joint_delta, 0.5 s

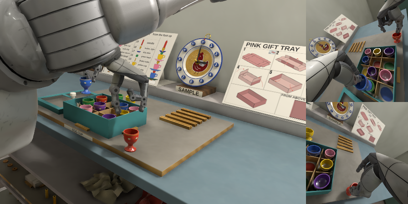R joints 104 51 -93 138 -101 101 -27, 403 -173 127, 0 -1 -100, 69 -72 1, 32, tips 13 17 134, 16 84 135, 7 47 80, -11 43 71. L joints 78 60 -70 131 73 -56 33, 544 51 157, 0 1 -100, -50 87 1, 0, tips 17 -43 134, 18 -57 136, 7 -48 68, -11 -46 61. Torso joints 628. Camera -190 -458 349, 90 33 -29, 36 -93 7

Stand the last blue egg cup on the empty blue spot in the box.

R510477433504557479671501t500500500i500500500m500500500r500500499 L474530497578470498527500t501486495i502513495m500500500r500500500
